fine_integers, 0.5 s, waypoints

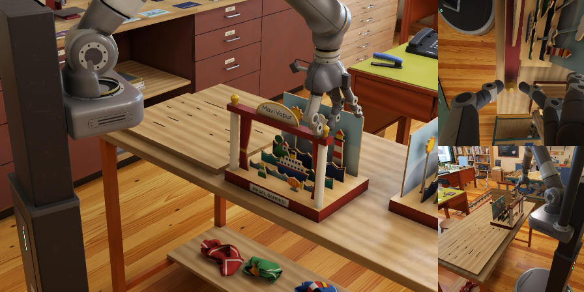R 539 -323 274, 7 1 -100, 96 29 7, 30, tips 0 -27 175, 30 114 166, 0 26 178, -30 110 169. Base. Camera -412 -1423 917, 45 77 -44, 86 -50 0
53899,-32337,27352,18498,24810,731,3045,0,-2737,17521,3034,11429,16572,0,2638,17787,-3034,11011,16884,0,0,0

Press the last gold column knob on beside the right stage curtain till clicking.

53622,-32377,29183,18589,24902,705,4446,0,-3762,17530,3034,12411,15793,0,3549,17788,-3034,12169,15947,65,1,-6
